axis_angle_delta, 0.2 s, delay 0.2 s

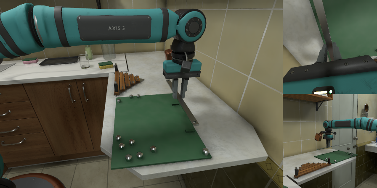R 773 -245 1002, 1 1 -100, -90 43 0, 18. Camera 424 -580 1270, 44 75 -49, 85 -52 -3

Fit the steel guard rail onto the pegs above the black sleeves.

position: -2.0 11.5 1.3; rotation: -0.26 0.37 0.89 0.7; gripper: 0.0
